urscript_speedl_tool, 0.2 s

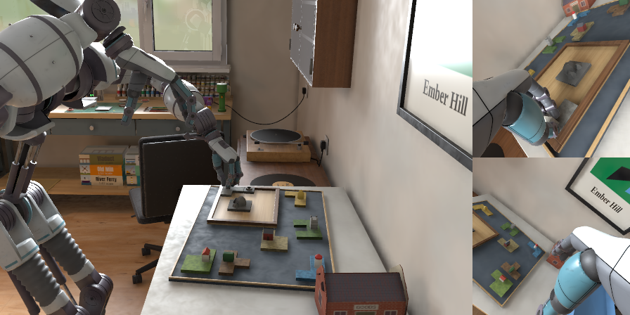R -179 267 1064, 0 100 0, 99 0 10, 119, tips 21 -14 152, 30 130 154, 6 130 155. L -31 667 1675, 5 100 -3, -82 6 57, 7, tips 22 -45 153, 33 -72 154, 9 -74 155. Camera 716, 0 32 95, 100 -1 0

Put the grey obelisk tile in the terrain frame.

speedl(in_tool([0.000, 0.000, 0.000, 0.00, 0.00, 0.00]), a=5) # right
rq_move(0) # right
set_thumb([0.000, 0.000, 0.000]) # right
set_index([0.000, 0.000, 0.000]) # right
set_middle([0.000, 0.000, 0.000]) # right
speedl(in_tool([0.000, 0.000, -0.003, 0.00, 0.00, 0.00]), a=5) # left
rq_move(237) # left
set_thumb([0.000, 0.012, 0.003]) # left
set_index([0.000, -0.015, 0.004]) # left
set_middle([0.000, -0.018, 0.004]) # left
